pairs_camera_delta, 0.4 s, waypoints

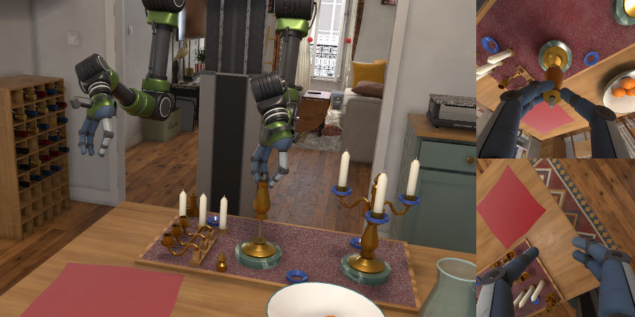R -387 -23 1279, -14 99 -4, -74 -7 67, 51, tips 0 -35 145, 12 33 146, -12 33 146. L 74 55 1197, -19 96 20, 61 27 -75, 14, tips 0 14 144, 12 -11 145, -12 -23 146. Base. Camera 632, 6 -95 -30

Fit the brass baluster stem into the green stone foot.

R: position x=+1 y=+0 z=+0 rotation rx=+0.2 ry=+0.0 rz=+0.1 grip=-1 thumb thumb_x=+0 thumb_y=+0 thumb_z=+0 index index_x=+0 index_y=-1 index_z=+0 middle middle_x=+0 middle_y=-1 middle_z=+0 | L: position x=-3 y=+52 z=+16 rotation rx=-0.2 ry=-0.1 rz=+0.0 grip=-13 thumb thumb_x=+0 thumb_y=-15 thumb_z=-7 index index_x=+0 index_y=+2 index_z=-1 middle middle_x=+0 middle_y=+23 middle_z=-9
